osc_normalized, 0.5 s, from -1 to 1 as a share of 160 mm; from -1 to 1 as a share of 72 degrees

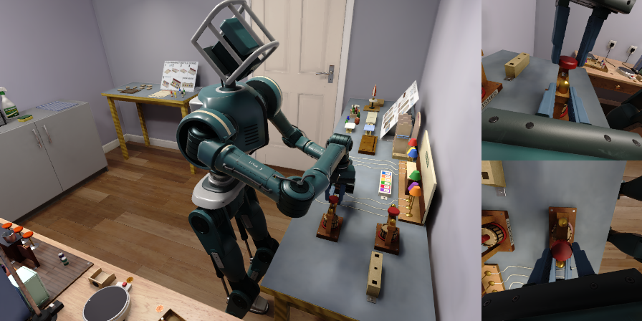R 404 18 149, 0 0 -100, -96 -27 0, 35. L 405 63 104, 1 -98 -18, -100 -1 0, 21. Base. Camera 508 -875 777, -41 78 -48, 90 43 -6

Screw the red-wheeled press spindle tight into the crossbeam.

[0.002, 0.000, 0.009, -0.002, 0.001, 0.418, 0.08, 0.000, 0.000, 0.000, 0.000, 0.000, 0.000, 0.99, 0.000, 0.000, 0.000]
